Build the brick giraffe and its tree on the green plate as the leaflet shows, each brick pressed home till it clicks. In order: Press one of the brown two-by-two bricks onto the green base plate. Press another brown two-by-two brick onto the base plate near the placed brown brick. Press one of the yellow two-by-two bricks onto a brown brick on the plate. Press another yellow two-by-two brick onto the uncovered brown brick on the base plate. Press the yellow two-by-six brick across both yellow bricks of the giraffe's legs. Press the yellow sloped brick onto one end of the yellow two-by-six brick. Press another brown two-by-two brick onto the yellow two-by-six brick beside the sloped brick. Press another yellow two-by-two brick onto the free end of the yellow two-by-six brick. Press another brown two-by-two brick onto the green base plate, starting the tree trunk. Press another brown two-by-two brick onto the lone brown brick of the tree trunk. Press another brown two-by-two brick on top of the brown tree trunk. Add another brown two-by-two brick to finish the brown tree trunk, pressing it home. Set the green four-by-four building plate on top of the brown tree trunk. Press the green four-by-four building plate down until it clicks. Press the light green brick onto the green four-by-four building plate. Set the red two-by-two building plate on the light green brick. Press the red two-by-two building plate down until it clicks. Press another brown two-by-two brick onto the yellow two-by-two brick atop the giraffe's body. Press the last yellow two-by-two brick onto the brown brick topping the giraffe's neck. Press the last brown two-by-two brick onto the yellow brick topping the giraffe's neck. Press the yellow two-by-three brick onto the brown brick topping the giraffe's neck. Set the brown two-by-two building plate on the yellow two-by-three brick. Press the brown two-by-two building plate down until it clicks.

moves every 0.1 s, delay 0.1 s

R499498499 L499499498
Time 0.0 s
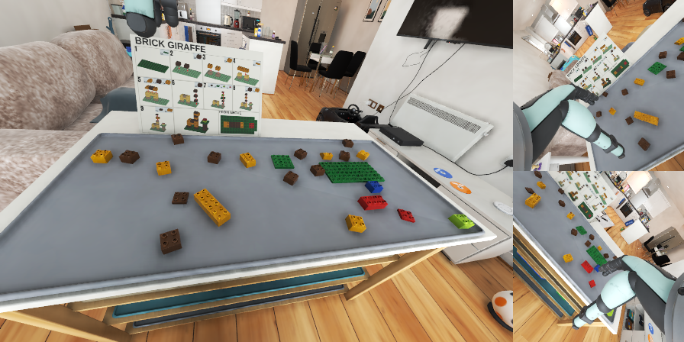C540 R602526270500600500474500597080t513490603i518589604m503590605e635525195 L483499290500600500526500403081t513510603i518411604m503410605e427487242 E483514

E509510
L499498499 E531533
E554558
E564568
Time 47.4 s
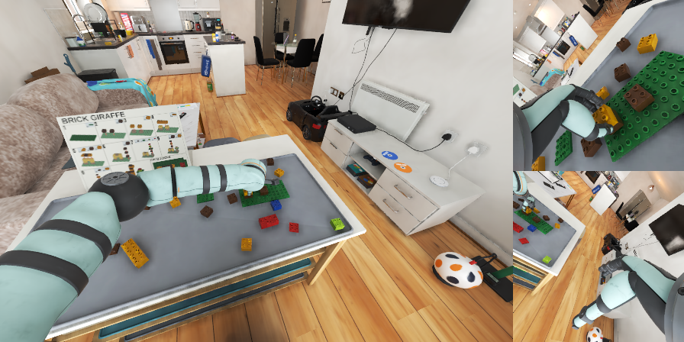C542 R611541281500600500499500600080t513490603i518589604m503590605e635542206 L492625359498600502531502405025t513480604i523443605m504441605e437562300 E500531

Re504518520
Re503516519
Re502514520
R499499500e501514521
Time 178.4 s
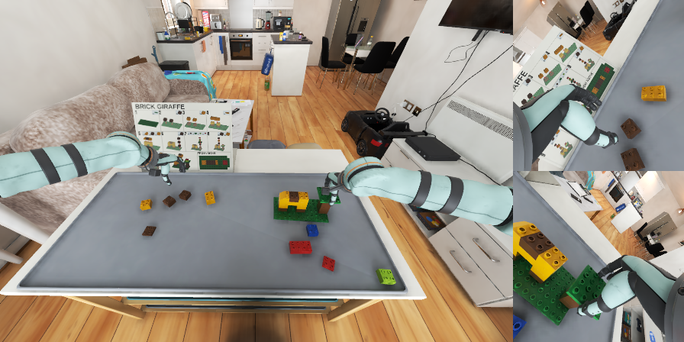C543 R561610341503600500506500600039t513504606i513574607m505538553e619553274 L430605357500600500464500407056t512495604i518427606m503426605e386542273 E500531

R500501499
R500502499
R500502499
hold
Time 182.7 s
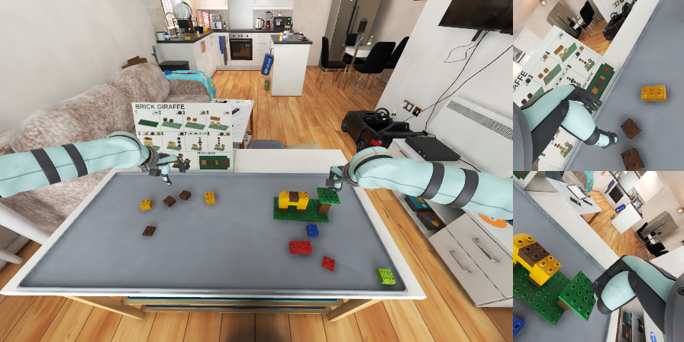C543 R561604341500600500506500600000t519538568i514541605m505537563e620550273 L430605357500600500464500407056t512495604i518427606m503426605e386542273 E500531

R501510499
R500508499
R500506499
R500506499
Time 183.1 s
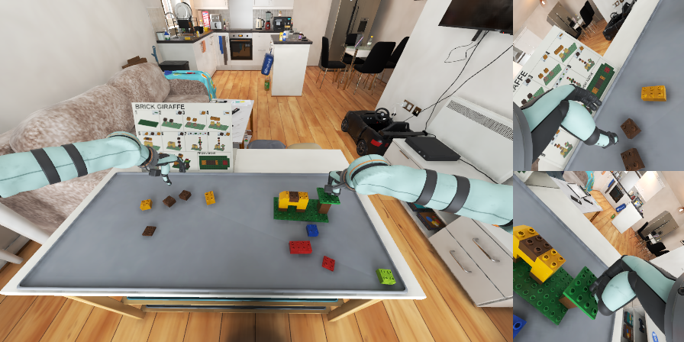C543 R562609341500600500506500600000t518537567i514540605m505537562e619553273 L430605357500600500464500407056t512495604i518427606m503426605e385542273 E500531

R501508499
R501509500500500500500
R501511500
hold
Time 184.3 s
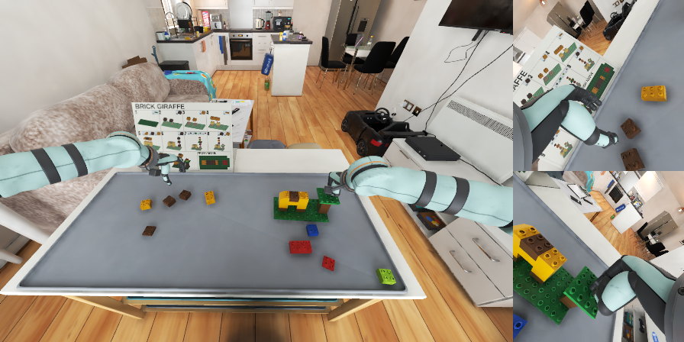C543 R562608341500600500506500600000t518537567i514543605m505537562e619553273 L430605357500600500464500407056t512495604i518427606m503426605e386542273 E500531

R500482498i500498499
R500488499i501497499
Ri500497499
Ri500498500
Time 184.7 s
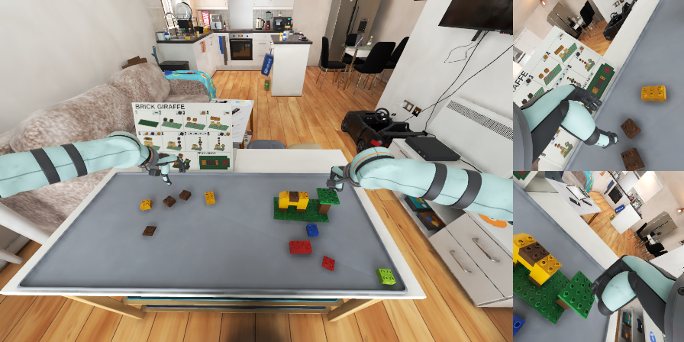C543 R562603341500600500506500600000t518537567i514542605m505537562e620550272 L430605357500600500464500407056t512495604i518427606m503426605e386542273 E500531

hold
hold
Rt499500507i499506502m500500504
Rt498493525i498523504m499504519
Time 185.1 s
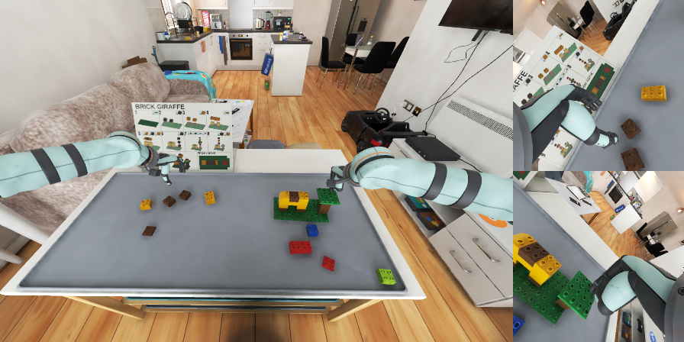C543 R562603341500600500506500600000t518537568i515539604m505537562e620550272 L430605357500600500464500407056t512495604i518427606m503426605e385542273 E500531

Rt496472536i499538502m498522536
Rt496457529i503541499m498544538
Rt497460514i504529497m499544524
Rt498474500i503518496m500534507
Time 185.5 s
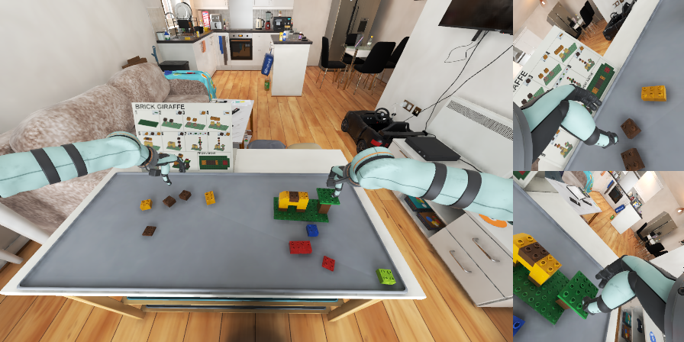C543 R562603341500600500506500600050t514507605i515577607m503564603e620550272 L430605357500600500464500407056t512495604i518427606m503426605e385542273 E500531

Ri502508498m500517500
hold
R500498498500499500500t500503501i501496501m500497500
R502492495500496500500t500509501i501489501m500489500
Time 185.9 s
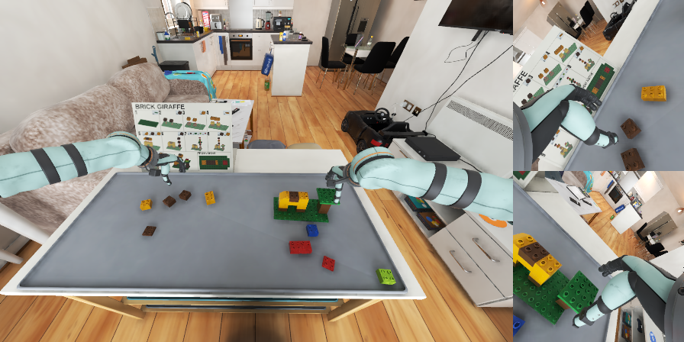C543 R562603341500600500506500600080t513491603i517588604m503589606e620550272 L430605357500600500464500407056t512495604i518427606m503426605e385542273 E500531

R504486490500492500500t500514501i500488501m500489500
R509487482500488500500t500512500i500492499m500489500
R513492475500484500500t500503500i500499499m500496500
R514498473500482500500t500502500i500497500m500496500
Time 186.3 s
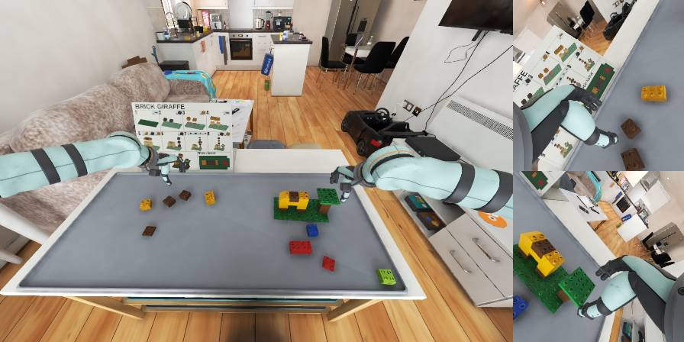C543 R564599335500600500491500600059t513504605i518575606m503576606e624546267 L430605357500600500464500407056t512495604i518427606m503426605e386542273 E500531

R513502475500482500500t500506500
R512503477499483501500t500501500i500498500
R511504478499483501500t500504500i500497500m500498500
R510505478500482500500t500499500i500500499m500500499
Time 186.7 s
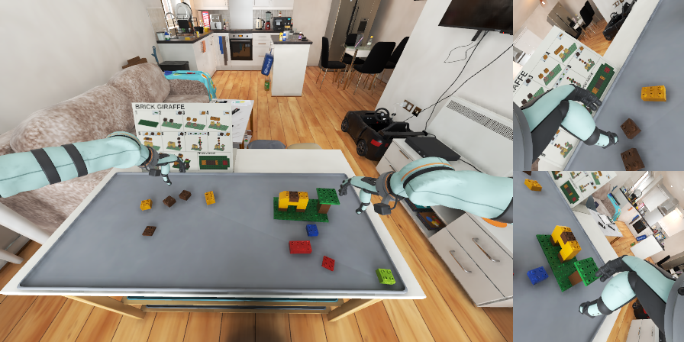C543 R569600326500600500468500595054t513507605i518573606m503573606e630541254 L430605357500600500464500407056t512495604i518427606m503426605e385542274 E500531

R510505479500482500500
R510505480499482500500i500501500m500501500
R510505480500482500500
R510505480500482500500
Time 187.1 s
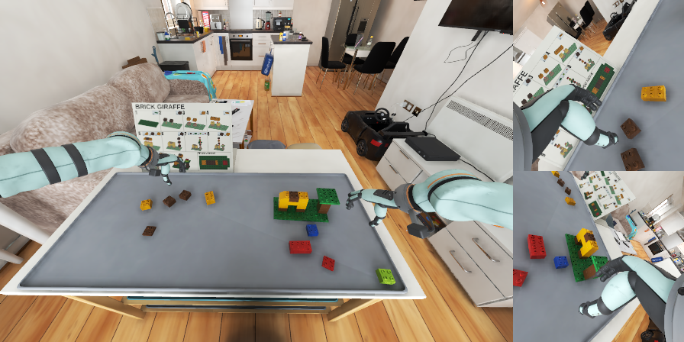C543 R574603316500600500441500581054t513506605i518573605m503573605e633536244 L430605357500600500464500407056t512495604i518427606m503426605e385542274 E500531

R510505480500482499500
R510505480500482499500
R510506480500482500500
R510506479499482500500
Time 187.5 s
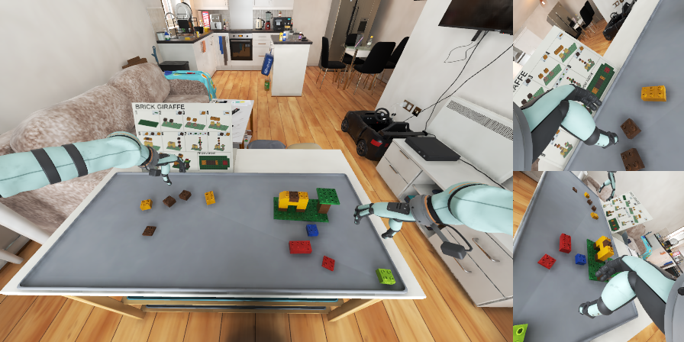C543 R579605308500600500421500562054t513506605i518573605m503574605e633532238 L430605357500600500464500407056t512495604i518427606m503426605e385542274 E500531

R510506478499481500500
R510507478500481500500
R511508478500482500500
R511509477500482500500
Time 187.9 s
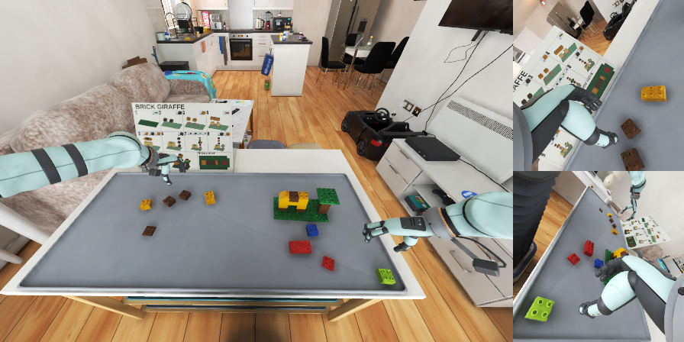C543 R583609300500600500409500541054t513506605i518573605m503574605e633530235 L430605357500600500464500407056t512495604i518427606m503426605e385542274 E500531

R511510476500482500500
R511514477500484499500
R510517481500487499500
R505516489500492500500
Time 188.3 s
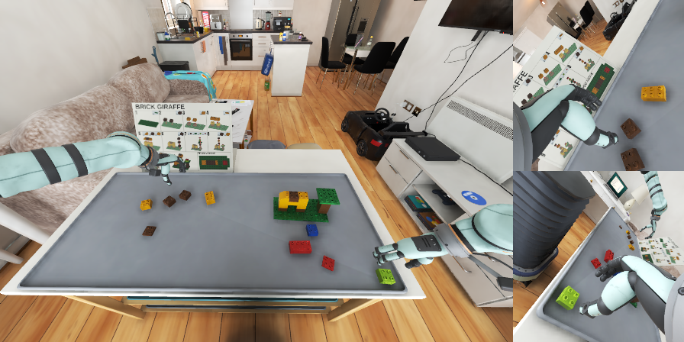C543 R589615289500600500401500513054t513506605i518573605m503574605e633529233 L430605357500600500464500407056t512495604i518427606m503426605e385542274 E500531

R501512496
R500506499
hold
hold
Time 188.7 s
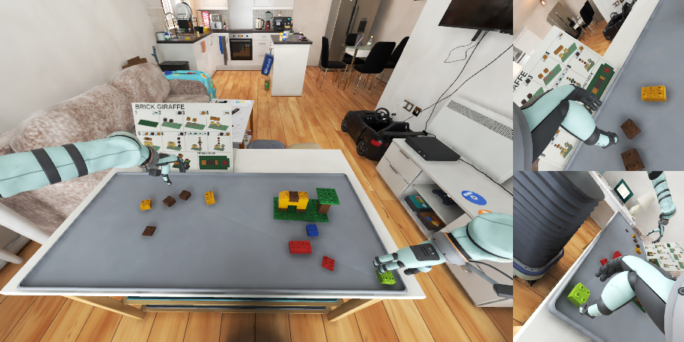C543 R590620287500600500400500509054t513506605i518573605m503574605e634532234 L430605357500600500464500407056t512495604i518427606m503426605e385542274 E500531

hold
R500506499t500505500i500495500m500494500
R500514499t500510500i500489500m500489500
R500517499500499499500t500511500i500488500m500488500
R500517500t500503500i500498500m500499500
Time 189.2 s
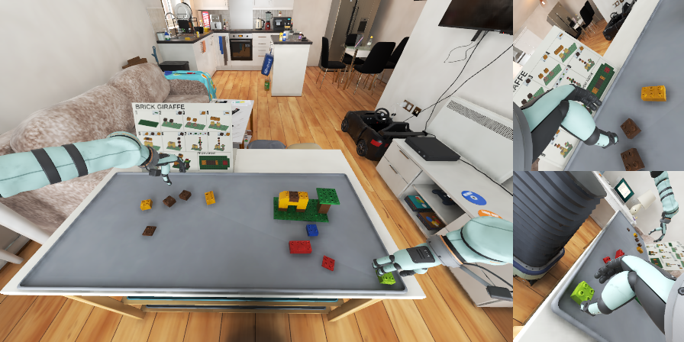C543 R590624287500600500400500508041t513512605i518566606m503566605e634534235 L430605357500600500464500407056t512495604i518427606m503426605e385542274 E500531

R500512500t501516497i500490498m500494499
R500506499t500502500i500497500m500497500
R500502498t500508498i500493499m500495499
Rt501515496i500488497m500494498
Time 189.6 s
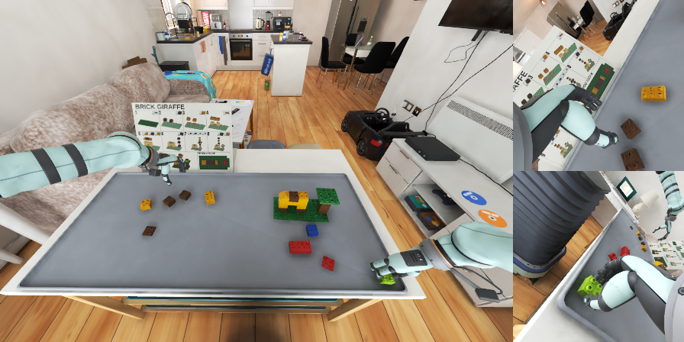C543 R590629287500600500400500508029t513519604i518561605m503561605e635538237 L430605357500600500464500407056t512495604i518427606m503426605e385542274 E500531

Rt502517495
Rt502514497i500489498m500495499
Rt501512497i499491498
Rt501509498i499492499m500497500
Rt501506499i500494499m500498500
Rt501504499i500496499
R500498500t501502500i500497500m500499500
R500491500t500501500i500498500
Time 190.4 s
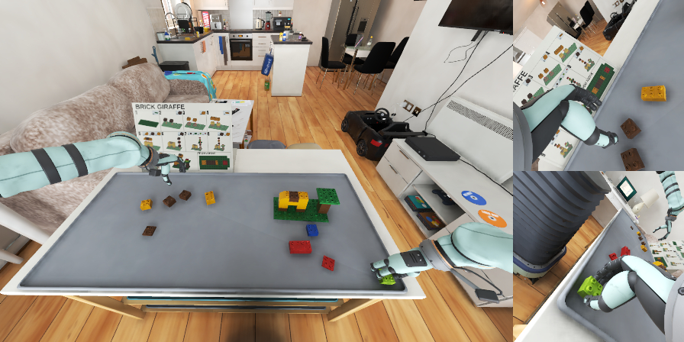C543 R590629287501600500400501508028t513519604i518559605m503560605e635538237 L430605357500600500464500407056t512495604i518427606m503426605e386542274 E500531

R499482501t500501500
R495474508t500501500i500499500m501500500
R490469517t500501500
R485469527
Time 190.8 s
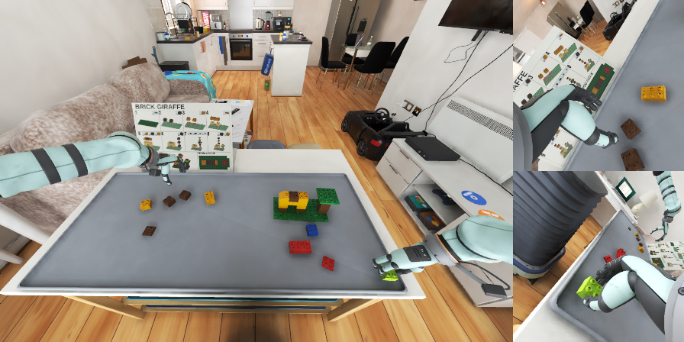C543 R589623289501600500400501508029t513518604i518559606m503560605e634535236 L430605357500600500464500407056t512495604i518427606m503426605e385542274 E500531

R481472535t500501500e498509521
R479475538e496512528
R478477540500499500500m499500500e494515533
R478478540t500501500
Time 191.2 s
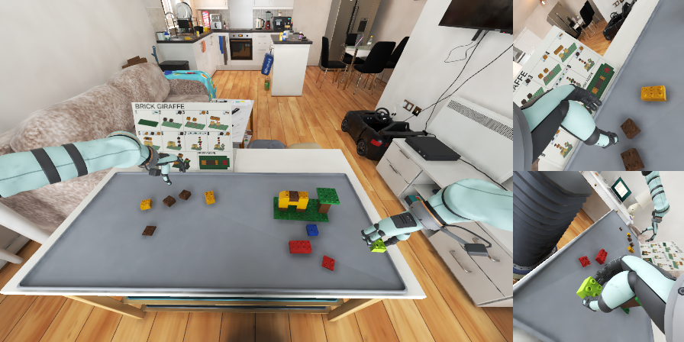C543 R582612301501600500400501508030t513517605i518560606m504560605e633538244 L430605357500600500464500407056t512495604i518427606m503426605e385542274 E500531

R478479540
R478480540
R478481540501499501500
R478483540
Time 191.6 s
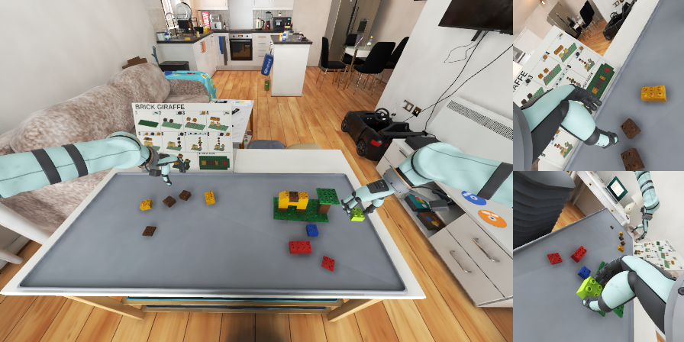C543 R571602322501600499400501507030t513517605i518559606m503560605e628544260 L430605357500600500464500407056t512495604i518427606m503426605e385542274 E500531

R479487537501500500500
R483494530
R488502522e482505521
R494508511
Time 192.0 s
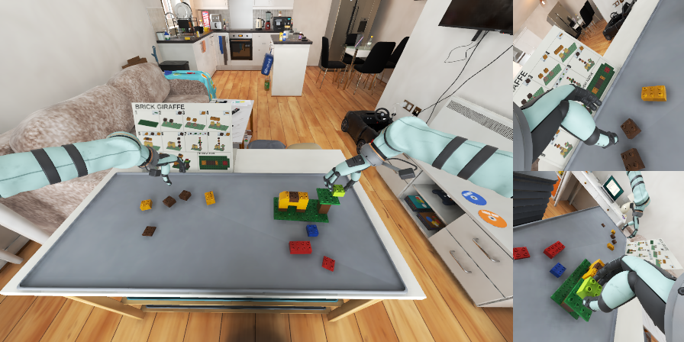C543 R562597338500600499400500506030t513517605i518559606m503560605e618548275 L430605357500600500464500407056t512495604i518427606m503426605e386542273 E500531

R499509502
hold
R501501498
hold
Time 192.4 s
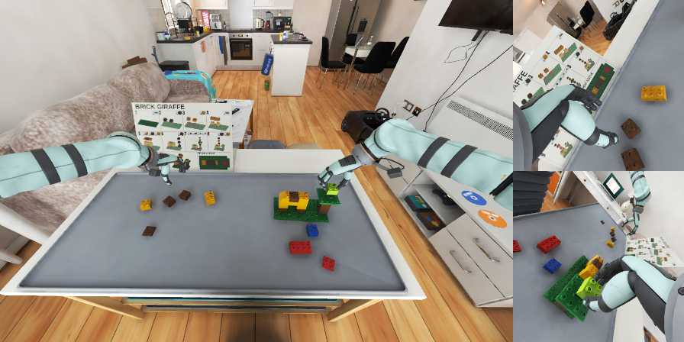C543 R561601341500600500400500506030t513517605i518559606m503560605e615549277 L430605357500600500464500407056t512495604i518427606m503426605e385542273 E500531

hold
hold
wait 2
R499504500
R498510500499501499500
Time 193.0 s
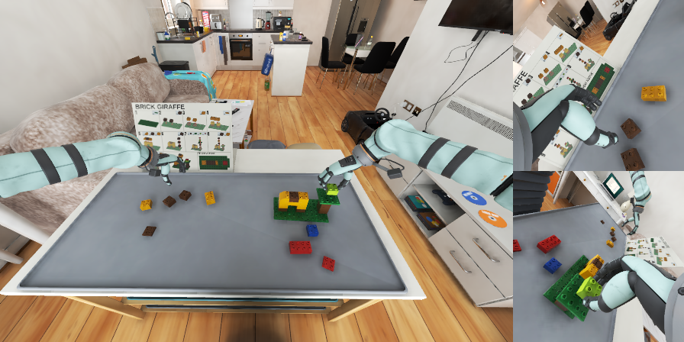C543 R561601341500600500400500506030t513517605i518559606m503560605e616549277 L430605357500600500464500407056t512495604i518427606m503426605e385542273 E500531

R499510500
R500506499
R500504498
R500503498
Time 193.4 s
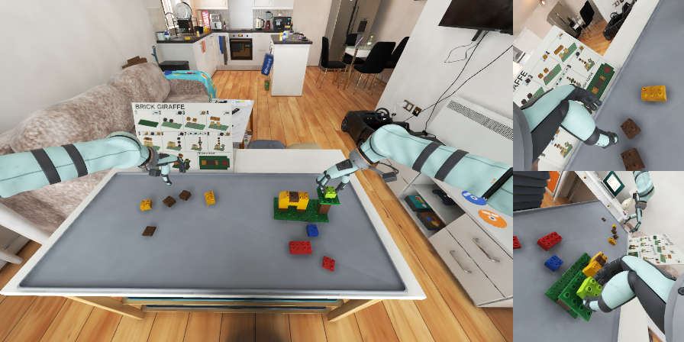C543 R561605342501600499400501507030t513517605i518559606m503560605e615551278 L430605357500600500464500407056t512495604i518427606m503426605e386542273 E500531

R500501499
hold
hold
R500499499t500505499i500498499m500499499
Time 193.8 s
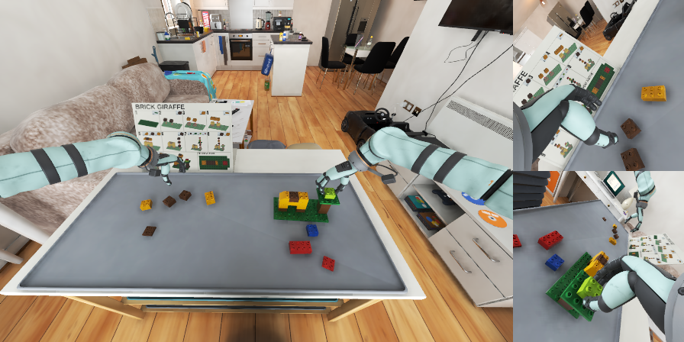C543 R561606342501600499400501507030t513517605i518559606m503560605e615552278 L430605357500600500464500407056t512495604i518427606m503426605e385542273 E500531

Rt501517496i500491497m500495498
R500499499t503530490i499482494m501490497
Rt504538483i499476491m501487496
R500499499
R500501499i499475490m500486495
R499503499
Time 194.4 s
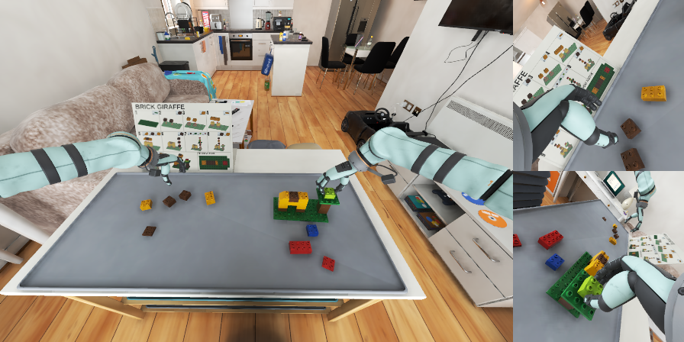C543 R561607342501600499400501507025t513521604i518558605m504559605e615552278 L430605357500600500464500407056t512495604i518427606m503426605e385542273 E500531

R499506499
R501508499
R501508499
R501508499
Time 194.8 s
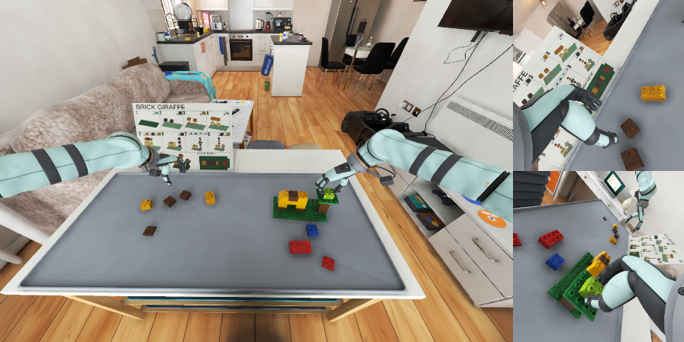C542 R561608342501600499400501507025t512520604i513558604m502558605e614553279 L430605357500600500464500407056t512495604i518427606m503426605e386542274 E500531

hold
hold
hold
R501503500t502520494i502487497m501494498
R501499500t500501500i500500501m500499500
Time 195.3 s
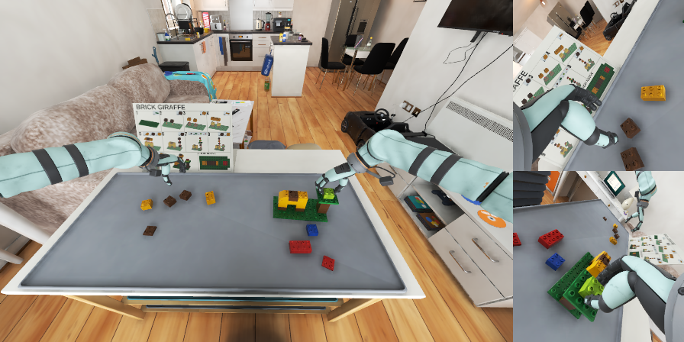C542 R561608343501600499400501507025t512520604i513558604m502558604e614553279 L430605358500600500464500407056t512495604i518427606m503426605e386543274 E500531

R501499499t500499500i500501500m500501500
R501498499t500499500i499501500m500501500
Rt500499500i499501500m500502500
R500496498t500498500i499502500m500503500
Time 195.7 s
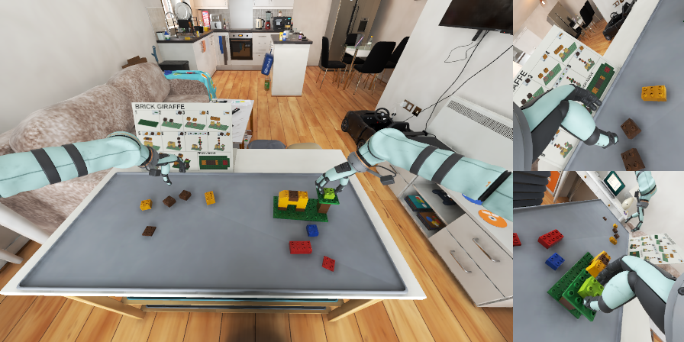C543 R561607342501600499400501507029t512518604i514560605m502560605e615553278 L430605357500600500464500407056t512495604i518427606m503426605e386542273 E500531

R500491498t500491500i501510500m500509500
R500485499t500487500i502515500m501513500
R500480499501500501500t500490500i502511500m501510500
R500477498i503504500
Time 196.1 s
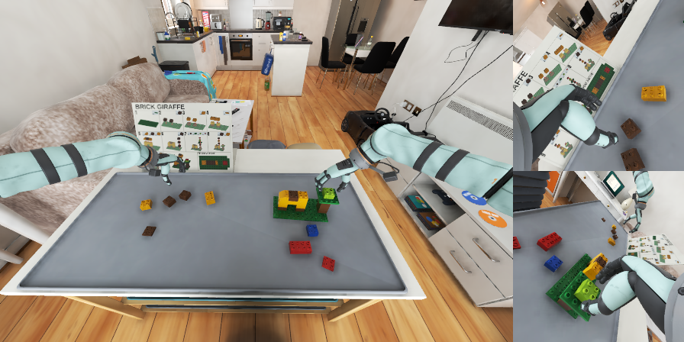C543 R561603342501600499400501507050t512508605i514571605m503570605e615551278 L430605357500600500464500407056t512495604i518427606m503426605e385542273 E500531

R500480498i503500500
R500486499
R500492499
hold
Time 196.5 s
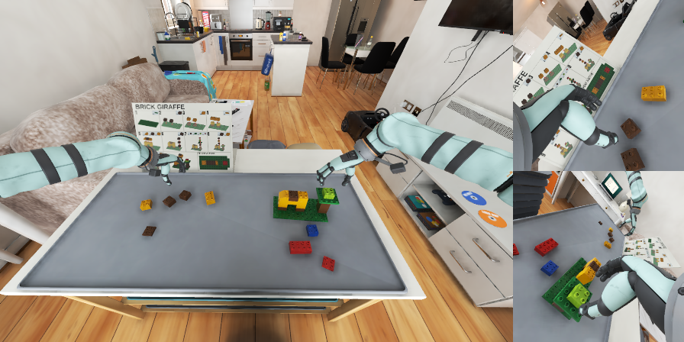C543 R561596342501600500400501507055t512505604i517573605m503573605e616548277 L430605357500600500464500407056t512495604i518427606m503426605e385542273 E500531

hold
R500499499501500500500
hold
hold
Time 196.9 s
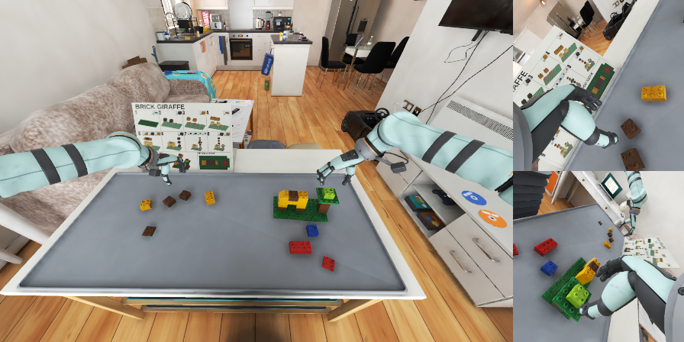C543 R561596342500600501400500507055t512505604i518573605m503573605e616548277 L430605357500600500464500407056t512495604i518427606m503426605e385542273 E500531

hold
Rt501499500i500503500m500496499
Rt500494501i498508501m500483492
Rt500488500i496513500m501467474
Rt500486499i495512498m502470467
Ri497508498m502482468
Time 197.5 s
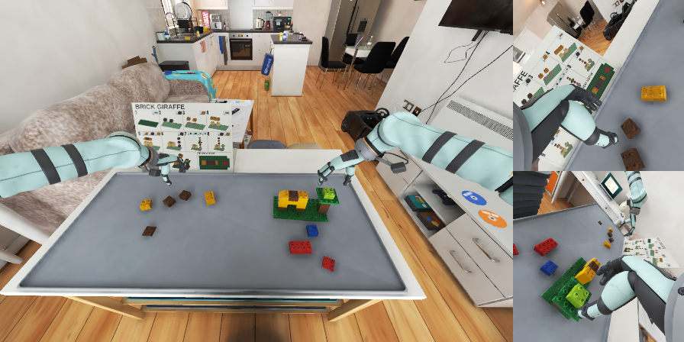C543 R561596342500600501400500507056t512499605i516581606m504555596e616548277 L430605357500600500464500407056t512495604i518427606m503426605e385542273 E500531

Rm501494481
hold
Rm500500497
R500499497t500507501i500497501
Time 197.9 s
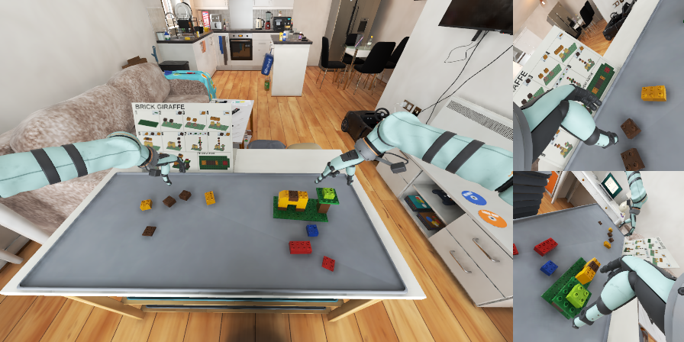C543 R561596342500600501400500507060t513490603i513589604m505537564e616548277 L430605357500600500464500407056t512495604i518427606m503426605e385542273 E500531

R499502491500501500500t500510498i499492501m500500499e503498497
R498505483500503500500t500513493i500489497e508497491
R496508473500505501500t500513487i500488491e513498484
R495512464500507501500t500511489i500488487
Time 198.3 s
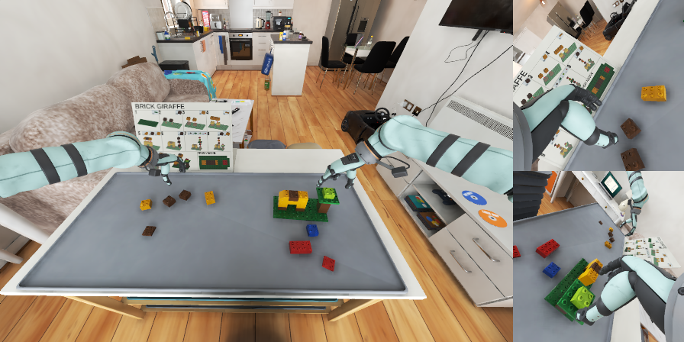C543 R560597339501600500400501508049t513498603i513583605m505537563e618546274 L430605357500600500464500407056t512495604i518427606m503426605e385542273 E500531

R495515458500509500500t500504493i500490490
R494517455499511500500t501504497i500497495
R493518454499512501500t500501500i500502500
R493519453500512501500t500505499i500496498m500500499
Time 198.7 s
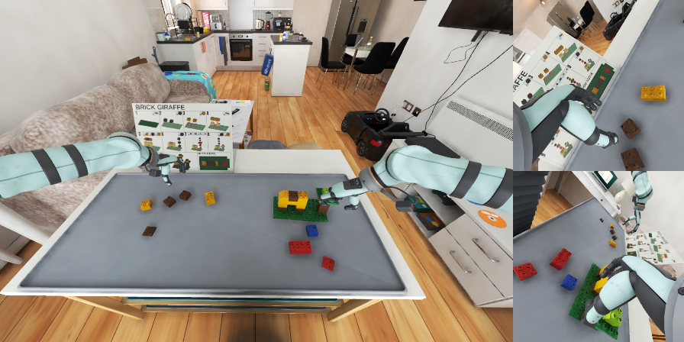C543 R558605321501600501403500523030t513510592i513568592m505537562e626545263 L430605357500600500464500407056t512495604i518427606m503426605e385542274 E500531

R494519455500511500500t500499499i500499499m500499500
R494520460499509500500t500502499i500496499m500499500
R495521470499506500500t500500499i500500501m500500501
R497520480500504500500m500501500
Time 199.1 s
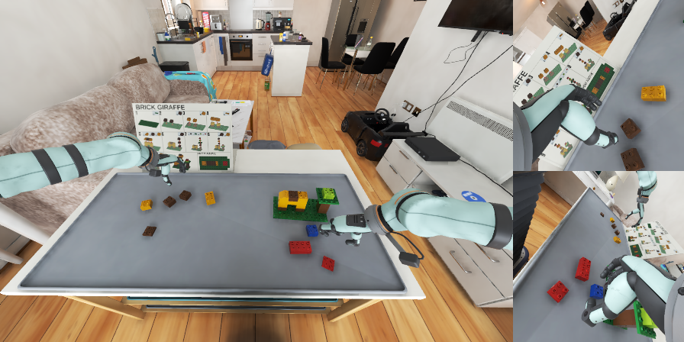C543 R555614302500600500408500539027t513512591i513567591m505536562e631543253 L430605357500600500464500407056t512495604i518427606m503426605e386542274 E500531

R499516489500502500500i500501500
R499511496
R500505499500500500500
hold
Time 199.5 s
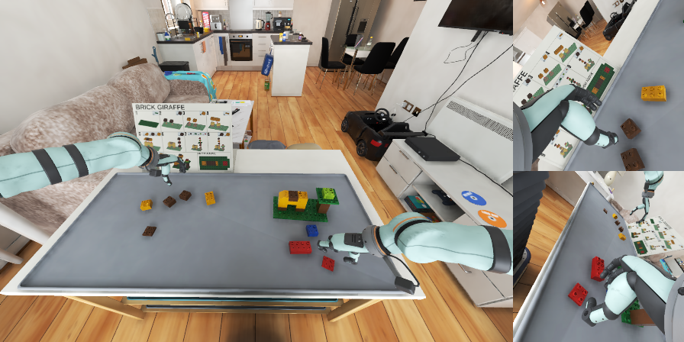C543 R554622296500600500410500543027t513512590i513567592m505537562e631546252 L430605357500600500464500407056t512495604i518427606m503426605e386542274 E500531

hold
hold
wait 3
R499505499
R499512499
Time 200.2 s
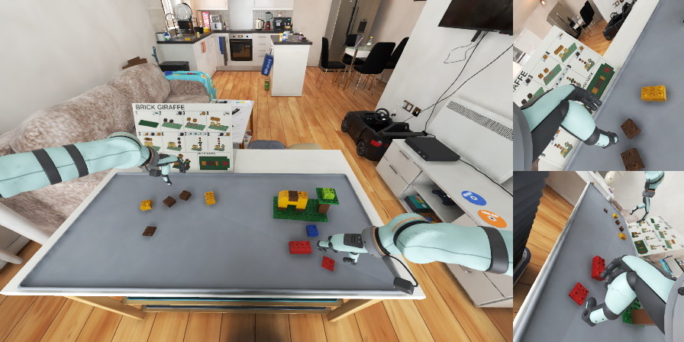C543 R554622296500600500410500543027t513512590i513567591m505537562e631546252 L430605357500600500464500407056t512495604i518427606m503426605e386542274 E500531

R499517499
R499519500
R499518499e497512507
R500515499
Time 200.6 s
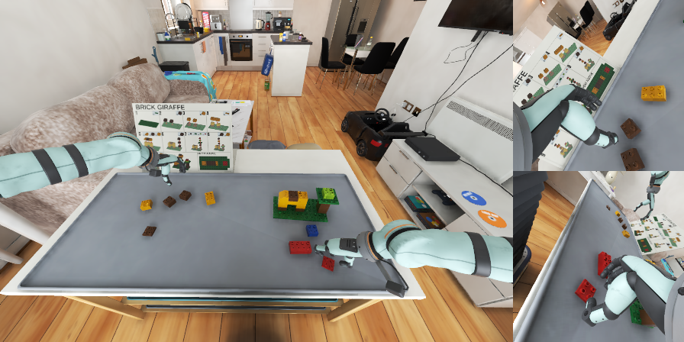C543 R554630296500600500410500543027t513512590i513567591m505537562e631552254 L430605357500600500464500407056t512495604i518427606m503426605e386542274 E500531

R500510499
R500506499
R500502499
hold
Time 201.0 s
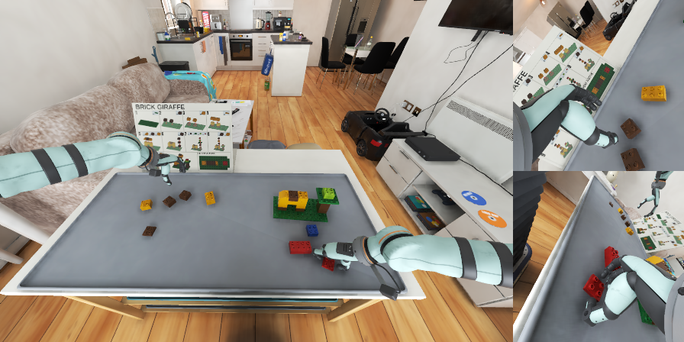C543 R554635296500600500410500543027t513512590i513567591m505537562e630554255 L430605357500600500464500407056t512495604i518427606m503426605e386542274 E500531

hold
Rt501504500i501495500
hold
Ri501495500
Rt500502500i500495500
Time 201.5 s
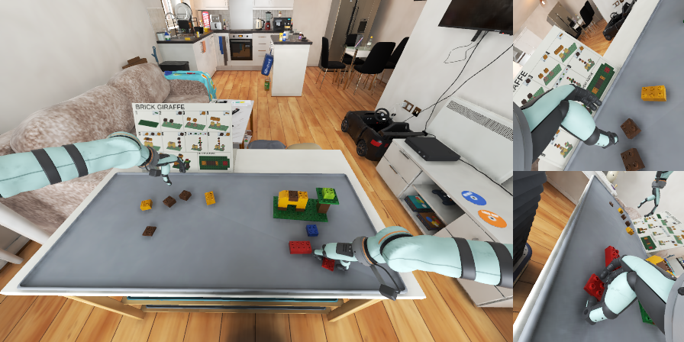C543 R554635297500600500410500543023t513515590i514564591m505537562e630555255 L430605357500600500464500407056t512495604i518427606m503426605e386542274 E500531

Ri500495500
Rt500501500i500495500
Rt501503500i501495500
Rt500501500i500499500
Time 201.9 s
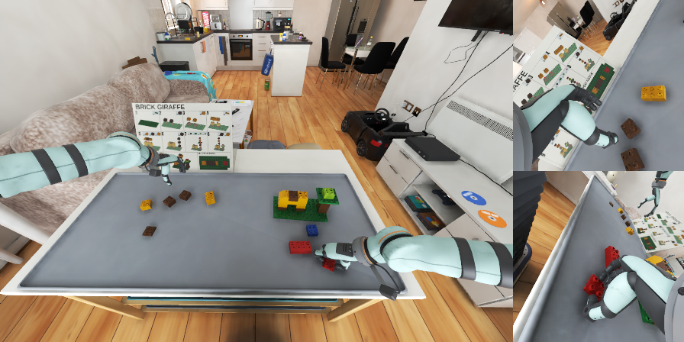C543 R554635297500600500410500543018t513517590i514558592m505537562e630555255 L430605357500600500464500407056t512495604i518427606m503426605e386542274 E500531

Rt500503499i500498498m500500498
Ri500497498m500500497
Rt500504499i501495498
Ri501495499m500500497
hold
Rm500500497
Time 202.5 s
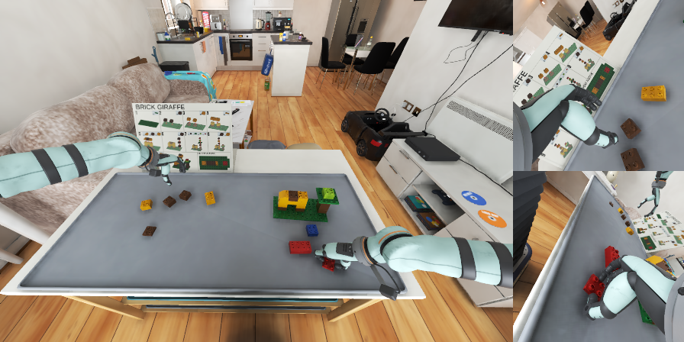C543 R554635297500600500410500543016t514518591i514558591m505537559e630554255 L430605357500600500464500407056t512495604i518427606m503426605e386542274 E500531

hold
R500495499500501500500
R500486499500502500500m500500498
R500477504500506500500
R501469511500511500500
